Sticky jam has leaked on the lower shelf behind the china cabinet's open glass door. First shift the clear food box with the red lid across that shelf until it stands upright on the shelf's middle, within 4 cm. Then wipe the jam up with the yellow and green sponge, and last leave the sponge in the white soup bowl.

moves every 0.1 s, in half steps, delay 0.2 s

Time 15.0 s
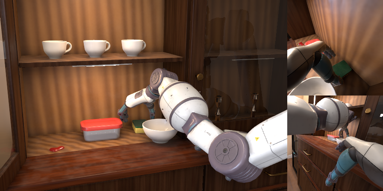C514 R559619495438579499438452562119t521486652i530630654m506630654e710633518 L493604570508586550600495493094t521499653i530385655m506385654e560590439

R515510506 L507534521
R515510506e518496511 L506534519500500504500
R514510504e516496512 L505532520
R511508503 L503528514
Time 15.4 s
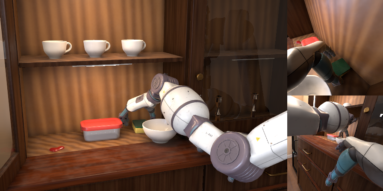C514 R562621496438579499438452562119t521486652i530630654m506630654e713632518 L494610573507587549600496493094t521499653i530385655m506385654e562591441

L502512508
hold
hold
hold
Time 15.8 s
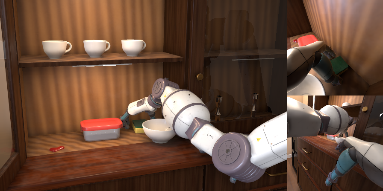C514 R563622497438579499438452562119t521486652i530630654m506630654e716631520 L494614576506587549600497493094t521499653i530385655m506385654e563592443

Lt500496500i500503500m500504500
Lt500493500i500507500m500508500
Lt500490500i500510500m500510500
Lt500489500i500510500m500510500
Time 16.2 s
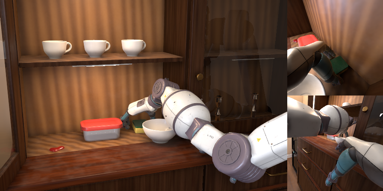C514 R563622497438579499438452562119t521486652i530630654m506630654e716631520 L494614576506587549600497493090t521497653i530387655m506387654e564592443

Lt500489500i500510500m500510500
Lt500490500i500510500m500510500
Lt501492500i500506500m500502500
Lt502478497i500515498m500506499
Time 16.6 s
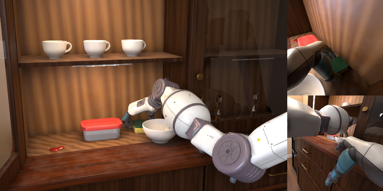C514 R563622497438579499438452562119t521486652i530630654m506630654e716631520 L494614576506587549600497493065t521485653i530399655m506400654e564592443

Lt503466493i500523496m500511498
Lt502467492i499523495m500513497
L500484500t501479495i499516497m500512498e492490498
L500458500t500490498i500510498m500508499
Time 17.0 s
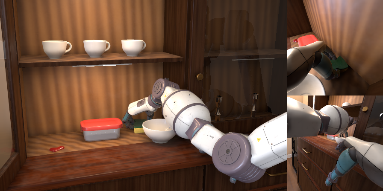C514 R563622497438579499438452562119t521486652i530630654m506630654e716631520 L494614576506587550600497493035t523466651i530413653m506408653e564592443

L497448499t500498500i500505500m500505500
L500472500t500500501i500503500m500504500
Lt500500501i500502500m500504500
Lt501499500m500504500
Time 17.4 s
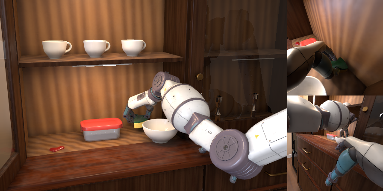C514 R563622497438579499438452562119t521486652i530630654m506630654e716631520 L494607576506587550600497493031t521465652i530416654m506412654e562589443

R498500501 Lt501497500i500502500
Lt501497499
L497498495501500502500t501497500i500502500m500503500
L483484470504498507500i500502500
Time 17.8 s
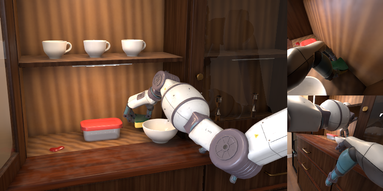C514 R563622497438579499438452562119t521486652i530630654m506630654e716631520 L494607576506587549600497493038t521472654i530414654m506413655e561589443

L466468443507494512500
L450458423509492516500t500495499m500502499e482514427
L445456414512492516500e482512423
L435460413511490515500e486510425
